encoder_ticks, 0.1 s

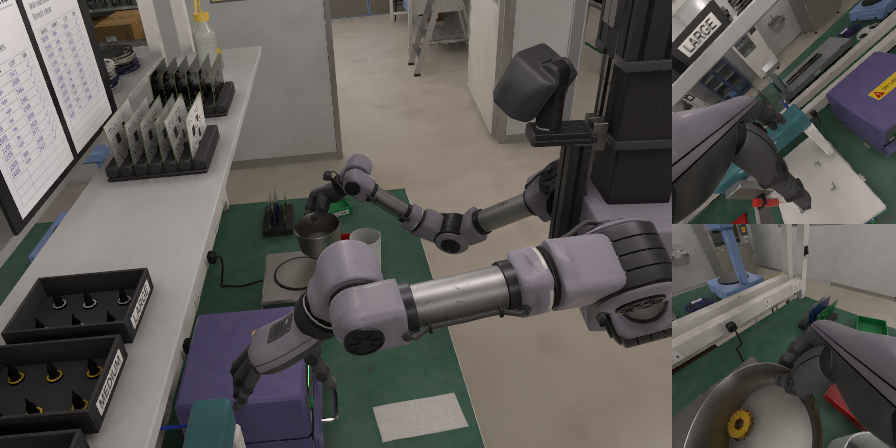R joints 43 21 82 13 -82 65, 693 -430 218, 43 43 -79, 57 -81 -14, 0, tips 14 41 124, 21 52 124, 5 52 125, -11 48 121, -29 50 110. L joints -22 144 70 -24 48 165, 592 424 482, 0 0 -100, -100 0 0, 96, tips 15 12 123, 26 -105 124, 5 -106 125, -16 -106 122, -40 -102 103. Torso joints 565. Base. Camera 427 962 1083, 11 -84 -53, -99 -8 -9
2541,2290,2983,2200,1115,2784,0,14,41,124,21,52,124,5,52,125,-11,48,121,-29,50,110,1794,3692,2850,1779,2592,3923,96,15,12,123,26,-105,124,5,-106,125,-16,-106,122,-40,-102,103,565,0,0,2048

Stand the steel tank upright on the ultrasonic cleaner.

2546,2213,2941,2095,1180,2870,0,17,70,108,19,35,116,5,44,121,-11,43,118,-28,50,109,1794,3691,2851,1779,2591,3923,96,15,12,123,26,-105,124,5,-106,125,-16,-106,122,-40,-102,103,565,0,0,2048
